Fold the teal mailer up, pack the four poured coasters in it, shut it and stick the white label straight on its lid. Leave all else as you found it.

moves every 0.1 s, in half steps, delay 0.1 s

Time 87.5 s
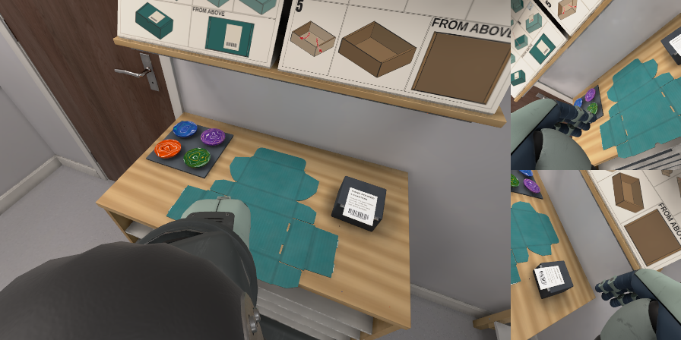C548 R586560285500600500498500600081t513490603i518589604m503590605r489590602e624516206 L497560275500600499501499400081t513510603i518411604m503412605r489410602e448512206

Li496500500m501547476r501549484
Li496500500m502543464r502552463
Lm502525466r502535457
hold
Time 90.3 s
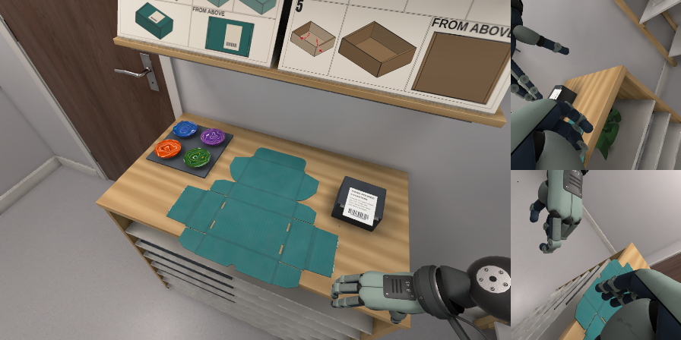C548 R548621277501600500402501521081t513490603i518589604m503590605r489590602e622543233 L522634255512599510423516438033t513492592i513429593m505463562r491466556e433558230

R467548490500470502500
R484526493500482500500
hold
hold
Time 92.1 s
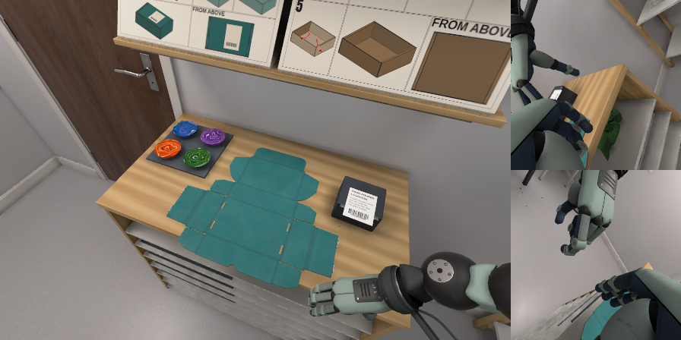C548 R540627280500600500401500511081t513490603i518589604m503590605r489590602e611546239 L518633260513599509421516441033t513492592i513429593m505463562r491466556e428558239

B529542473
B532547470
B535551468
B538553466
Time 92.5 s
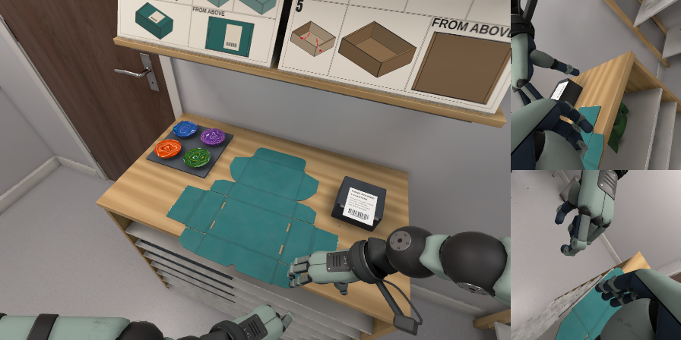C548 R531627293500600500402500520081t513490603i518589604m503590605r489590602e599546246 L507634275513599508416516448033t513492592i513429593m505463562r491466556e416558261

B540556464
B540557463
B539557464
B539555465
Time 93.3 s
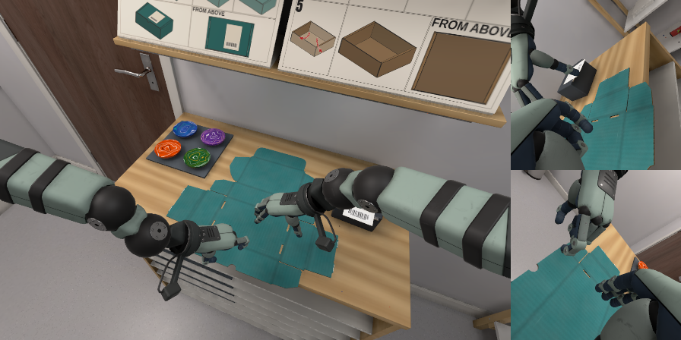C548 R515627326500600500408500539081t513490603i518589604m503590605r489590602e572546265 L487634313515599505407516466033t513492592i513429593m505463562r491466556e396558317

B522533479
B517525484
B512518489
B507510494
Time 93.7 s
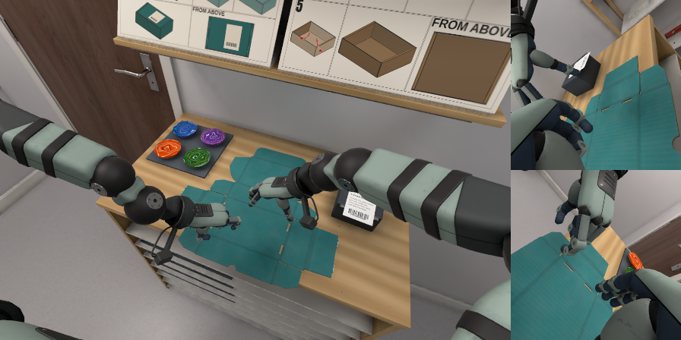C548 R512627334500600500410500544081t513490603i518589604m503590605r489590602e566546270 L484634323515599504406516471033t513492592i513429593m505463562r491466556e393557332

hold
hold
hold
hold
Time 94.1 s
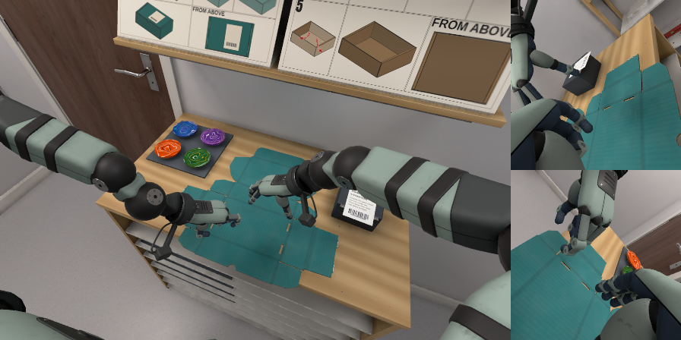C548 R512627334500600500410500544081t513490603i518589604m503590605r489590602e566546271 L484633323515599505405516472033t513492592i513429593m505463562r491466556e393557333

hold
R503532512 L501536488512504491500
R509564522 L503572474525508483500
R509576522 L496586466529508481500
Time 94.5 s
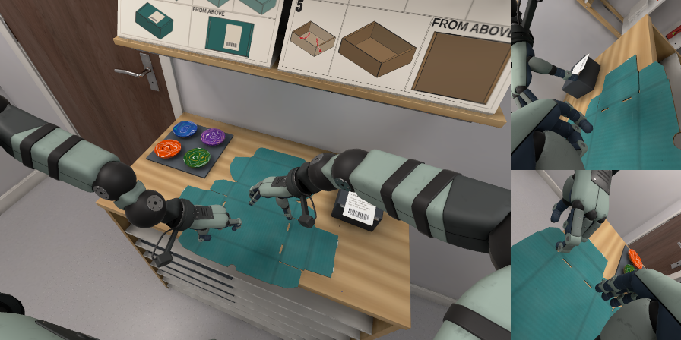C548 R513634337500600500410500544081t513490603i518589604m503590605r489590602e565550274 L485641321522597512406524476033t513492592i512429593m505463562r491466556e391568334

R505572516 L490580464529506483500
R502576506 L482574465529504485500
R502578500502502498500 L478566469531502486500e486626453
R502562498 L483546479524500491500e490584462
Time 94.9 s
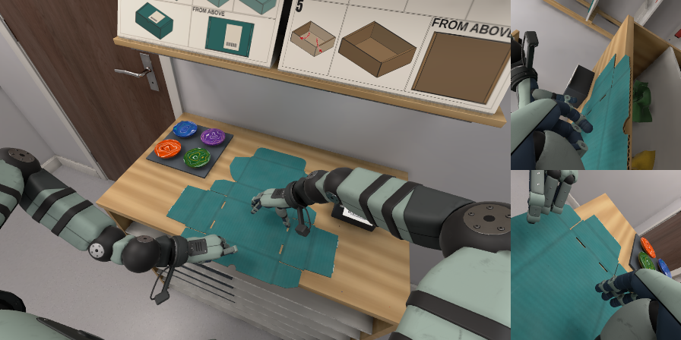C548 R514650339500600500410500544081t513490603i518589604m503590605r489590602e562560279 L483656315534589531409540486033t513492592i512429593m505463562r491466556e386597327

R500538498 L491520488
R500520498
R502518498
R502512498
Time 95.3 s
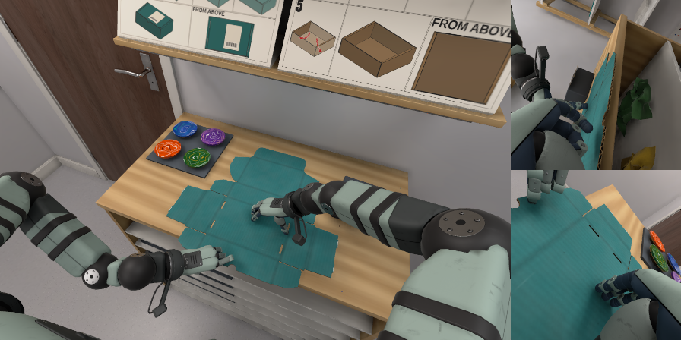C548 R514656340500600501411500545081t513490603i518589604m504589605r489590602e562564280 L482658314535587535410542488033t513492592i512429593m505463562r491466556e385602324

hold
hold
hold
Rm499500501
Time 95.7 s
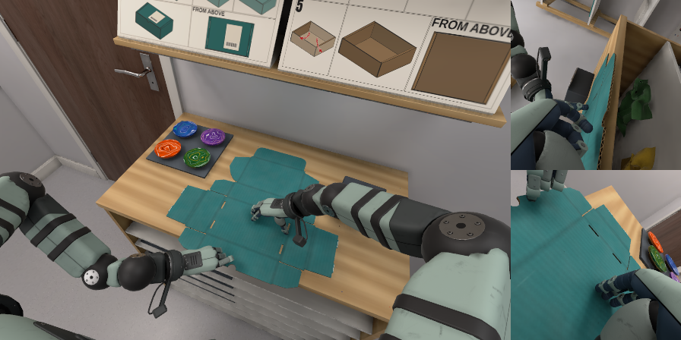C548 R514656340499600502411499545081t513490603i518589604m504589604r489590602e562565280 L482658314535587535410542488033t513492592i512429593m505463562r491466556e386601324

L500500500502500500500
R500516494m498501501 L502498504508500498500
R500524492 L505498512518500493500
R500528492m498501502 L505496518520500493500
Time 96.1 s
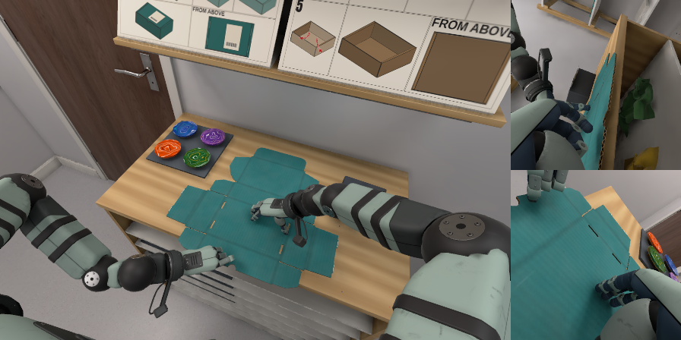C548 R513656340498600503411497545081t512489603i518589604m504589604r489590602e562565280 L483658316537583541411545490033t513492592i512429593m505463562r491466556e386604324

R502528492494500496500 L505496520514500495500
R502526494m498502502 L505492516508500498500
Rt501502501 L502484508
L500478502t499500500
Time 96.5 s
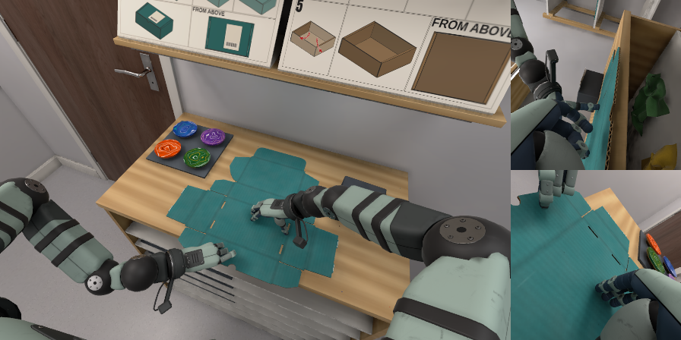C548 R513656340497600503410496544081t512488603i518589604m503588605r489590602e562566280 L484656318539579547412547494033t514492592i512429593m505463562r491466556e387604324

Rm498503502 L500476502
Rt501503501m498504502 L502474506
L502470510
Rt501503501 L502470510
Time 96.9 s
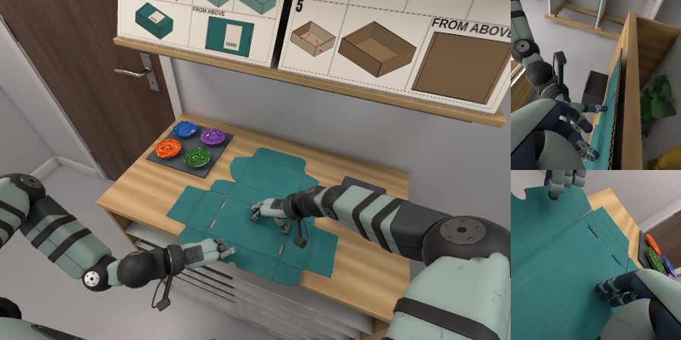C548 R513656340497600503410496544081t513489603i518589604m503589605r489590602e562566280 L484651319539579547412547494035t515494593i512429593m505463562r491466556e386601325

Rm498504501 L502472508t497498499
Rt501503501 L505476512
Rm498505501 L505476516t496497499
L507478520
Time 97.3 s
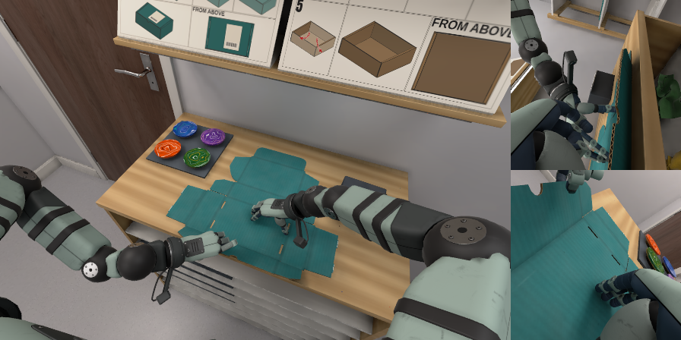C548 R514656340497600503410496544081t513489603i518589604m504589605r489590602e562566280 L485646321540579547412548494035t514494593i512429593m505463562r491466556e385597326

L507478524500500500500t496496498
Rt501503501 L509482528e496476508
L512484531
Rm498505501 L512490535
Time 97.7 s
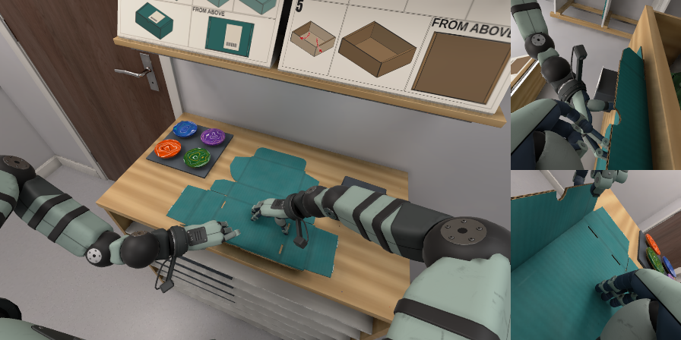C548 R514656340497600503410496544081t513489603i518589604m503589606r489590602e562566280 L487642326540579547412548494033t513492592i512429593m505463562r491466556e385592328

Rt501503501 L514494539
R500528492m499504500 L514502539
Rm499503500 L514508541500500500500
L514516539
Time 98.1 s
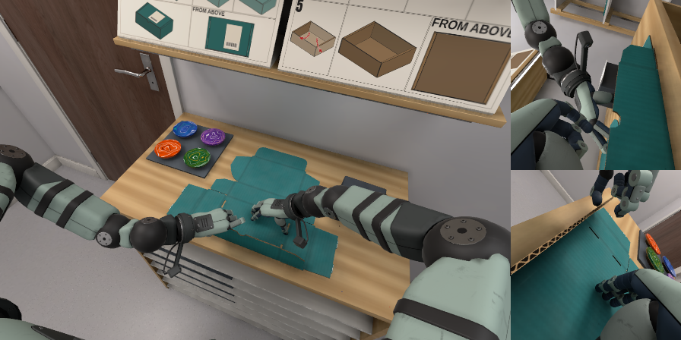C548 R514656340497600503411496544081t513489603i518589604m502591605r489590602e562566280 L490642334540579547412548494032t513491591i512429593m505463562r491466556e387587330

Rt501503501 L512524537
Rm500502501 L510530532
L509534528t499500501
L507534522
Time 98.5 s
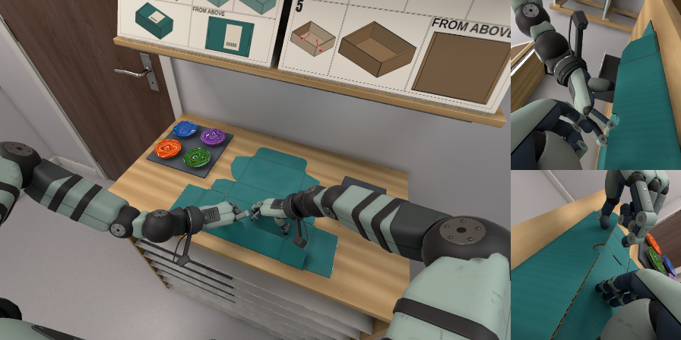C548 R513656340498600503411497545081t513489603i518589604m502591605r489590602e562566280 L492646340540579546412548494031t510490591i512429593m505463562r491466556e390588331

L505530520t501502501
Rm501501501 L505530520
Rt502503501m502501501 L503526518t502503502
Rm503501501 L498508504t503504502
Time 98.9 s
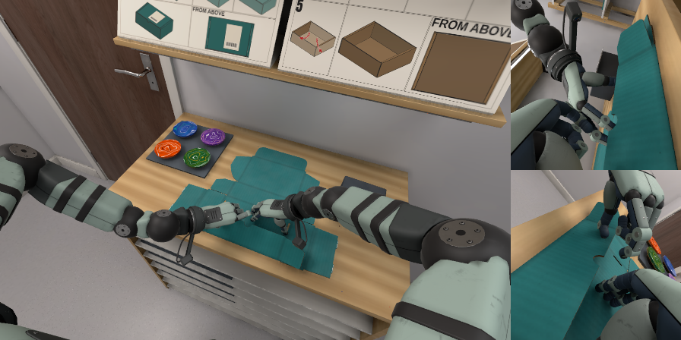C548 R513656339498600503411497545081t511490603i518589604m501591605r489590602e562566280 L493648341540579547412548494030t510489591i512429593m505463562r491466556e392589332

Rt503504501 L492490490e484498495
Rm503500501 L487480471t503505502e478502491
L480480455
L475490447t502503501
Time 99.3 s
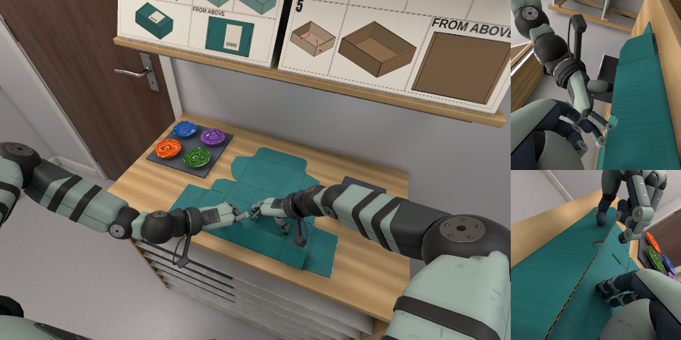C548 R514656340498600503411497545081t514489603i518589604m504591605r489590602e562566280 L491644335539579547412547494034t513493593i512429593m505463562r491466556e388588330

Rt500506502 L477502445
Rm501499502 L478504461490506496500
Rt500507502 L477500481476512493500t499498499
Rm500499502 L476496495467514490500
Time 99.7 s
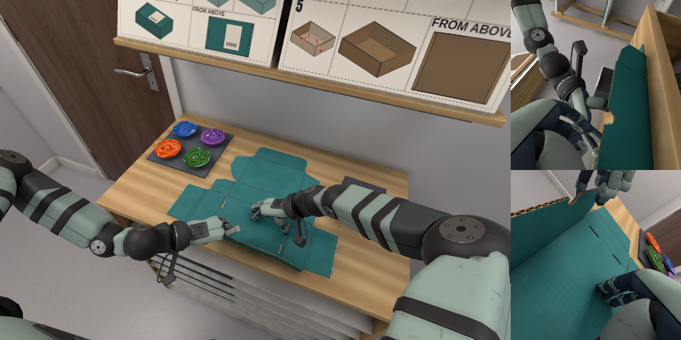C548 R514656340498600503411497545081t514489603i518589604m504591605r489590602e562566280 L486644327543582538413549494035t514494593i512429593m505463562r491466556e383588328

Rt499507501m500498502 L476496497465516490500
L472496497467520490500
L470498499470522491500t499500500
Rt499508502 L466500506478528493500
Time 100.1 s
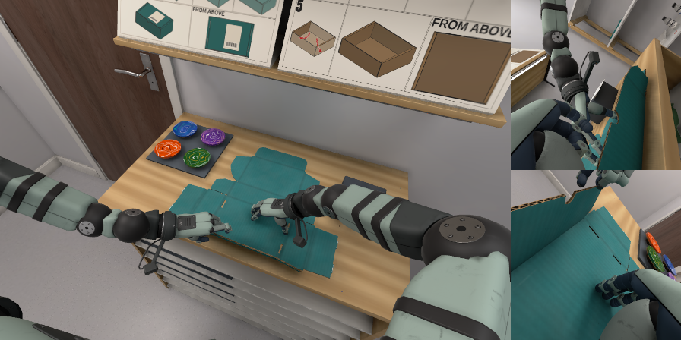C548 R514656340498600503411497545081t513490603i518589604m503591605r489590602e562566280 L480643325553584512416553494033t513492592i512429593m505463562r491466556e374580325

Rt499507501m501497502 L462506510486532495500
Rt499506501 L459508512492536494500
Rt499505500m501496502 L459510512496538496500
Rt499504500 L459510514500540496500e498494500
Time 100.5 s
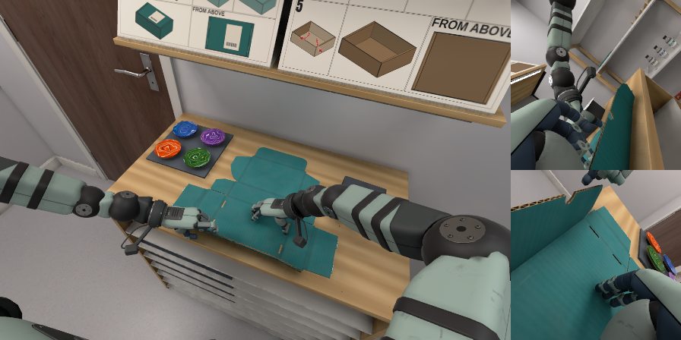C548 R514656340498600503411497545081t513490603i518589604m503591605r489590602e562566280 L472644326556583492418556511033t512492592i512429593m505463562r491466556e371577323

L459510512500540498500
Rm501495503 L470506509498528498500
Rt499505501
hold
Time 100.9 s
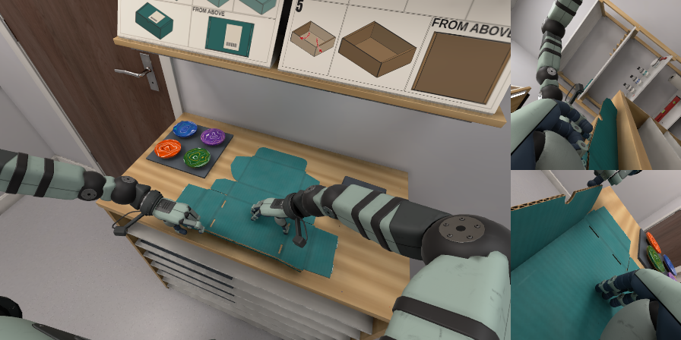C548 R514656340498600503411497545081t513489602i518589604m504591605r489590602e562566280 L465645328554582481423558527033t512492592i512429593m505463562r491466556e372576324

Rm500495502
L500500500
hold
Rt499506501 L500502502
hold
Rm501495502 L502502502
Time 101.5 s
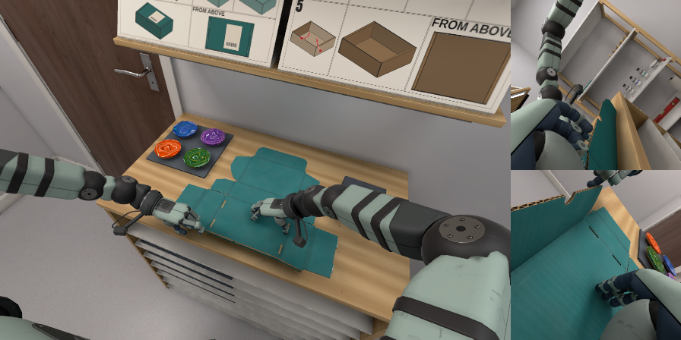C548 R513656340498600503411497545081t513489602i518589604m503590605r489590602e562566280 L465646328554582481423557527033t512492592i512429593m505463562r491466556e372576324

hold
hold
Rm501494502
Rt498505501
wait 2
Rm501494503
hold
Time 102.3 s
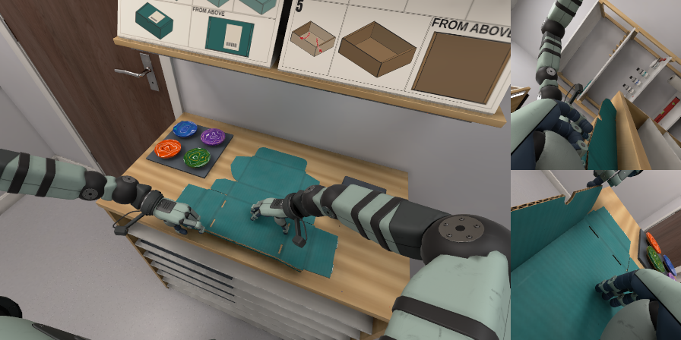C548 R513656340498600503411497545081t513489602i518589604m503590605r489590602e562566280 L466646328554582481423557527033t512492592i512429593m505463562r491466556e372576324

hold
hold
Rm501493503
hold
hold
hold
Rm501494502
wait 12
Rt499505501
hold
hold
hold
hold
Rm501494502
hold
hold
hold
hold
hold
hold
hold
hold
hold
hold
L516498497502486504500
L532496494502472506500
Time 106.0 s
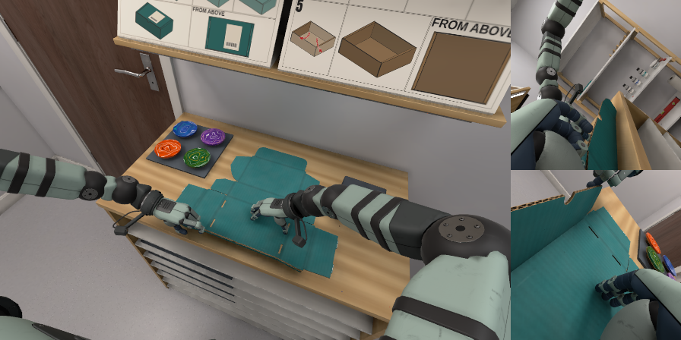C548 R513656340498600503411497545081t513489602i518589604m503590605r489590602e562566280 L466646328554582482422557526033t512492592i512429593m505463562r491466556e372576324

L540492494500466506500
L540494494500466508500
L538494494502466508500
L538494494506466506500
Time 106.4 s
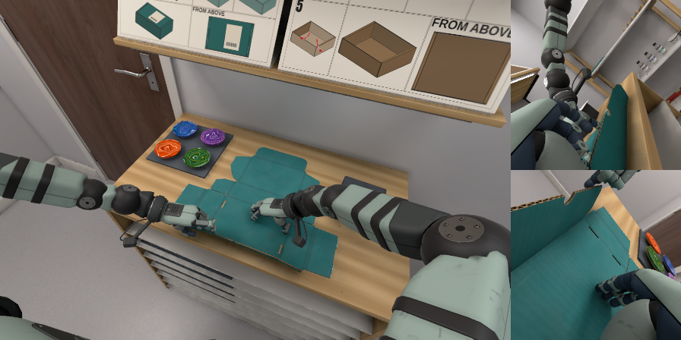C548 R513656340498600503411497545081t513489602i518589604m503590605r489590602e562566280 L474645327552585495415553507033t512492592i512429593m505463562r491466556e373577324

L536496494514470505500
L532498496520474505500
L528500499526480507500
L524500499530482507500
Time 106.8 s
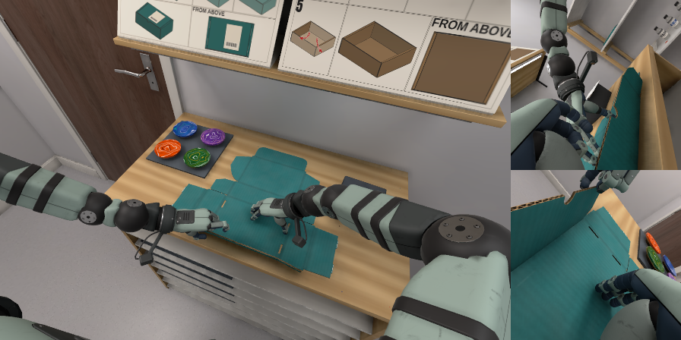C548 R513656340498600503411497545081t513489602i518589604m503590605r489590602e562566280 L481644327548586516413550494033t512492592i512429593m505463562r491466556e378580327

L522500499532484504500
L520502503530486505500
L523498517524490505500
L526492531518492503500e526514509
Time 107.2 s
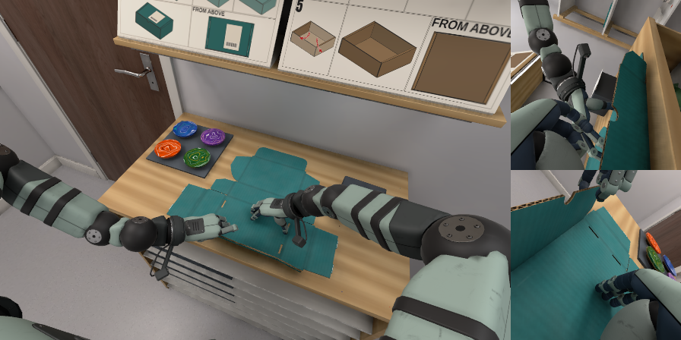C548 R513656340498600503411497545081t513489602i518589604m503590605r489590602e562566280 L486644328542582540412548495033t513492592i512429593m505463562r491466556e384587329

L524494541
L518502541504498500500
L516510539t499499500
L514518537
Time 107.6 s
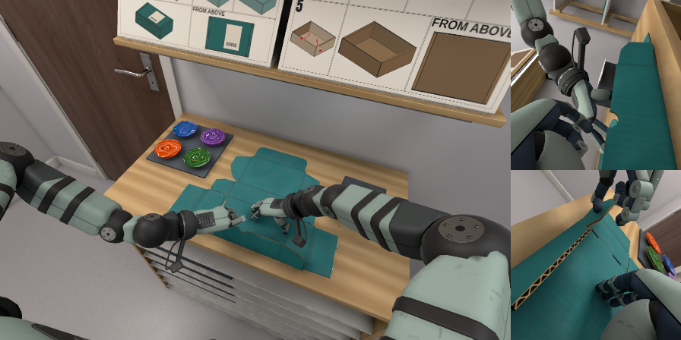C548 R513656340498600503411497545081t513490602i518589604m503590605r489590602e562566280 L491643336540579546412547496034t514493592i512429593m505463562r491466556e388587331

L512522533
L511526527
Rm501493502 L509526522t497498499
L507530520
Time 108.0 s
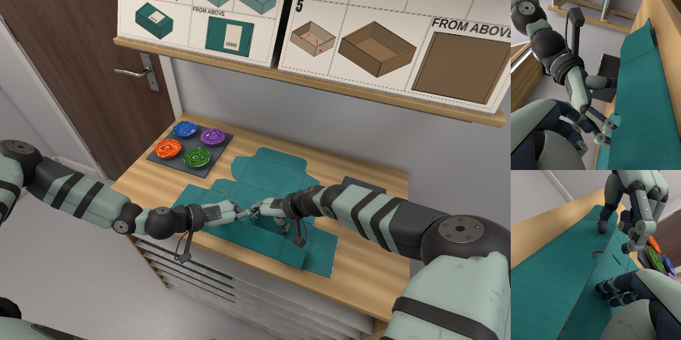C548 R513656340498600503411497545081t512490602i518589604m503590605r489590602e562566280 L493647341540579546412547495034t515493592i512429593m505463562r491466556e391587332

L507532520
Rt501504501 L507532520t498500501
Rt502504501 L507530518
Lt500502502
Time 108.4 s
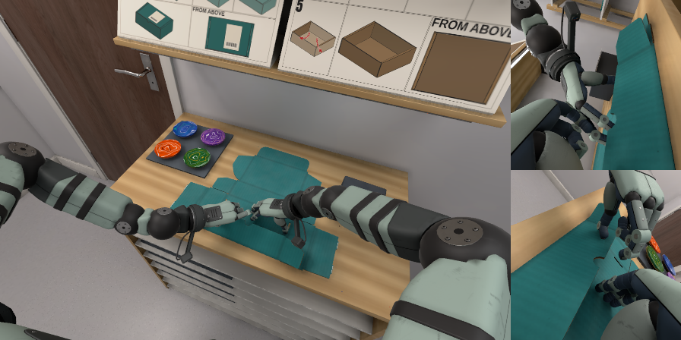C548 R513656340499600504411497546081t511490602i518589604m500589605r489590602e562566280 L493648341540579546412547495030t510489591i512429593m505463562r491466556e392588332

Rt503504501 Lt501503502
Rm505494502 Lt502504502
Rt504504501 Lt503505502
Rm506494502
Rt505503501 Lt504505503
Rm507494502 Lt504505503
Lt505506503
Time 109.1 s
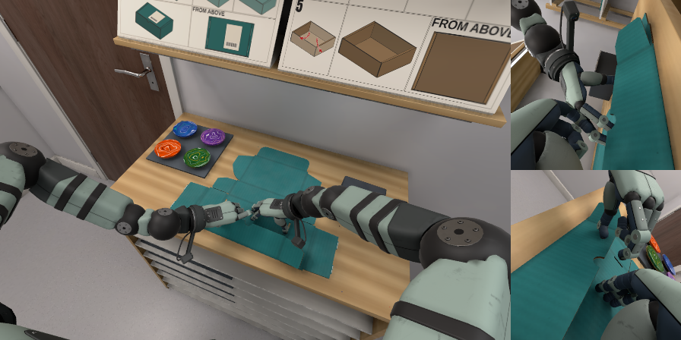C548 R513656340499600504411497546081t512490603i518589604m502590605r489590602e562566280 L493648342539579547412547495032t511491591i512429593m505463562r491466556e392588332

Rt505503501m507493502 L507530520t505506503
Rm508493502 Lt505506503
Lt505506503
Lt505506503
Lt505506503
Lt505506503
hold
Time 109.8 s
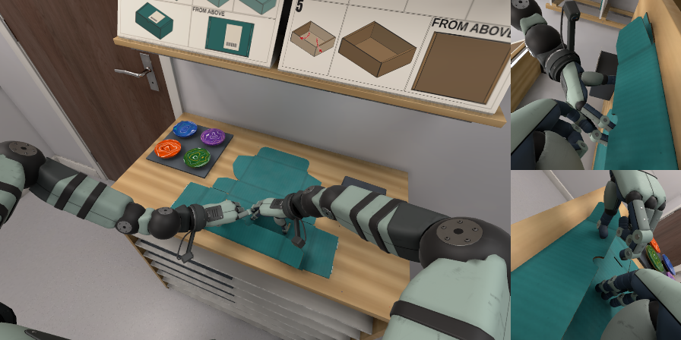C548 R513656340499600504411497546081t513490603i518589604m505589605r489590602e562566281 L493648342539579547412547495033t512492591i512429593m505463562r491466556e392587332

Rt505503501 Lt506506503
hold
hold
Rm504494503
Lt506507504
hold
Rm503494502
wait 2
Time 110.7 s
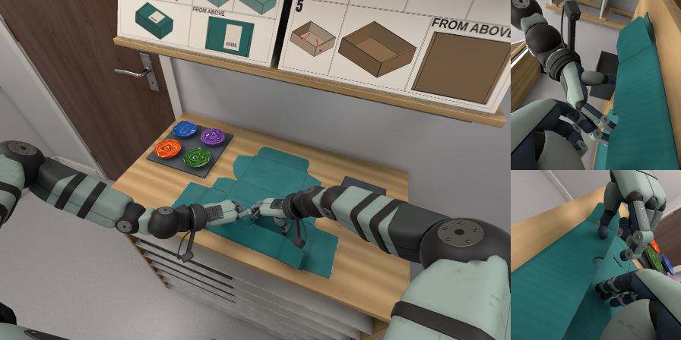C548 R513656340498600504411497545081t514491603i518589604m504589606r489590602e562566280 L493648342539579547412547495033t513492592i512429593m505463562r491466556e392587332

Rt503503500
Rt502503500
Rm503495501
hold
hold
Rt501502500 Lt506507504
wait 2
Rt501502501
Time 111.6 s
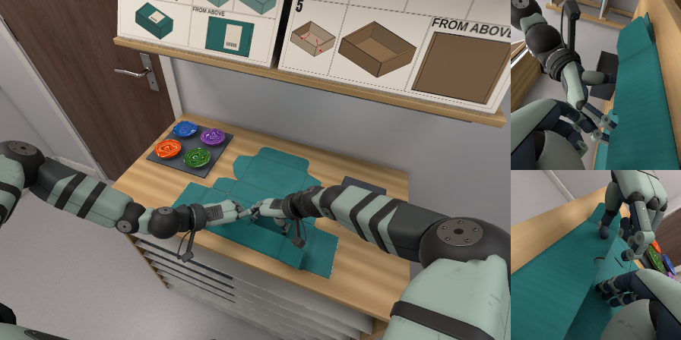C548 R513656340499600503411497546081t514491603i518589604m503589605r489590602e562566280 L493647342539579547412547495033t513492592i512429593m505463562r491466556e392587332

Rm503494502
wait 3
Rt500503500
hold
L503524512
L498502500498506498500
L491484484e476494493
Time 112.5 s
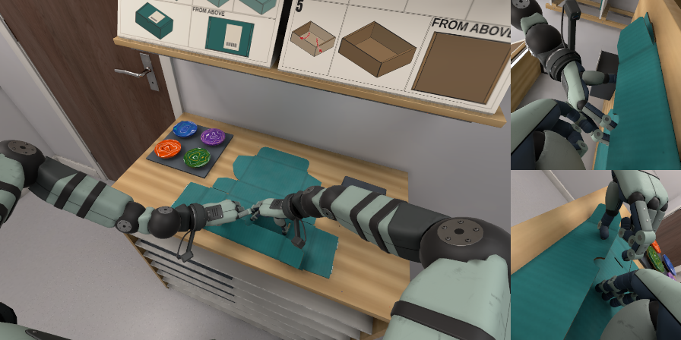C548 R513656340498600503411497545081t514491602i518589604m504590605r489590602e562566280 L493646342539579546411546496034t514493593i512429593m505463562r491466556e391586332

L484480465500506498500e471500489
Rt497503501 L478484451
L475496445t499501500
Rt496503501 L476504455494502498500t497497499
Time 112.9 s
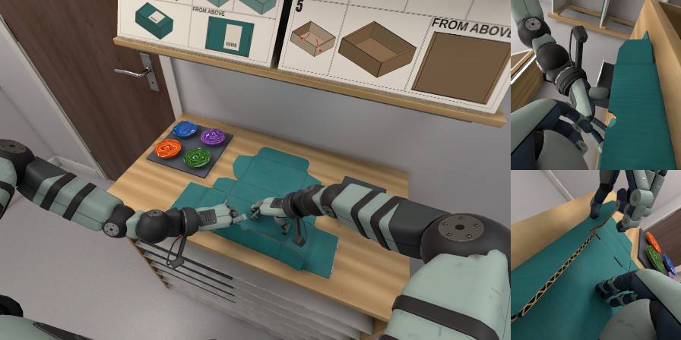C548 R513656340498600503411497545081t515491602i518589604m505589605r489590602e562566280 L489643333541579545412547498039t518498595i512429593m505463562r491466556e386587330

Rt496504500m501495502 L477502473482508495500t495495497
Rt495504500 L477496489472514491500t495495497
L478496495465516490500
Rm501495503 L476496499465518490500t499498499
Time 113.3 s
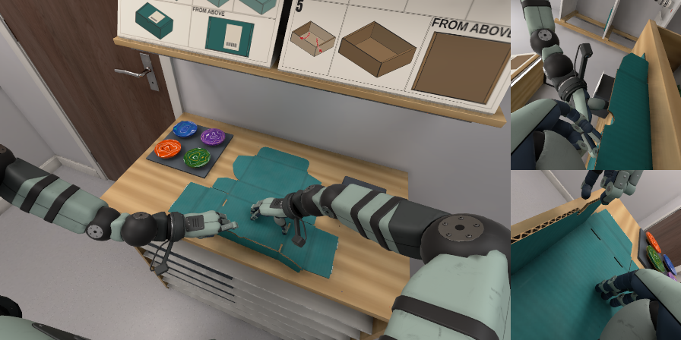C548 R513656340498600503411497545081t515491602i518589604m504589605r489590602e562566280 L484643328548583527414551497034t513493593i512429593m505463562r491466556e379582328

Rt495504501m500495503 L472498501468522492500
Rt494504501 L468500504474526493500
L464504508482530495500
Rt494504500m501496502 L462508510490536496500
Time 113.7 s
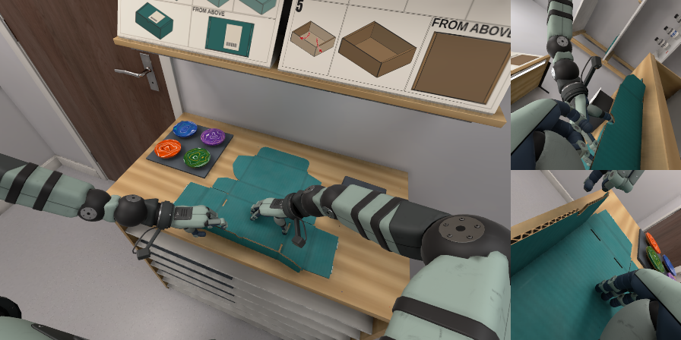C548 R513656340498600503411497545081t514491602i518589604m503589606r489590602e562566280 L477643328555584501416555503033t513492592i512429593m505463562r491466556e373577325

L461510512496538496500
L461510514498538496500
L461510516498540498500
L467508514498534498500
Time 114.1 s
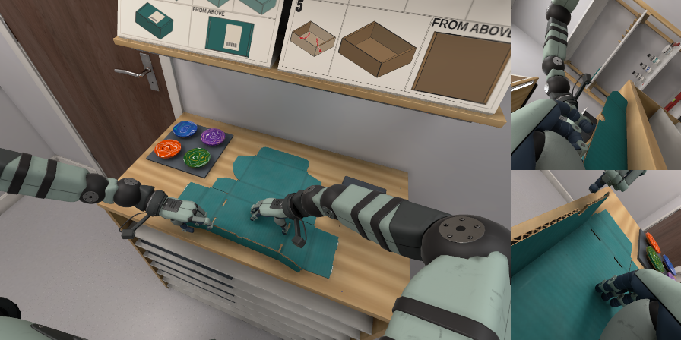C548 R513656340498600503411497545081t513491602i518589604m503589605r489590602e562566280 L468645330554582483421557525033t513492592i512429593m505463562r491466556e374575326

Rm501496502 L482506507500518498500e508506504
L496502500500506500500
hold
hold
